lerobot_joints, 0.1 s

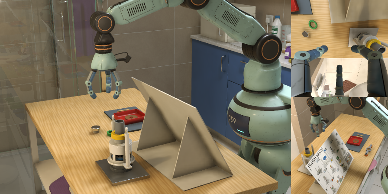R joints 3 44 60 1 71 -64, 633 -34 233, 0 1 -100, 49 87 0, 70, tips 0 -43 147, 37 21 147, -38 22 147. Torso joints 312. Base. Camera 1096 1405 695, -37 -88 -30, -92 40 -2
{"j1.pos": 3.2, "j2.pos": 43.7, "j3.pos": 60.2, "j4.pos": 0.6, "j5.pos": 71.2, "j6.pos": -63.9, "grip.pos": 49, "thumb_x.pos": 0.0, "thumb_y.pos": -42.8, "thumb_z.pos": 146.6, "index_x.pos": 37.1, "index_y.pos": 21.3, "index_z.pos": 146.7, "middle_x.pos": -37.5, "middle_y.pos": 21.5, "middle_z.pos": 146.7, "t1.pos": 312.4, "forward.pos": 0.0, "left.pos": 0.0, "turn_left.pos": 0.0}

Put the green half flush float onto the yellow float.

{"j1.pos": 8.8, "j2.pos": 41.9, "j3.pos": 65.6, "j4.pos": 0.8, "j5.pos": 67.8, "j6.pos": -69.5, "grip.pos": 49, "thumb_x.pos": 0.0, "thumb_y.pos": -43.0, "thumb_z.pos": 146.7, "index_x.pos": 37.9, "index_y.pos": 21.9, "index_z.pos": 146.8, "middle_x.pos": -37.8, "middle_y.pos": 21.7, "middle_z.pos": 146.8, "t1.pos": 312.4, "forward.pos": 0.0, "left.pos": -0.1, "turn_left.pos": 0.0}
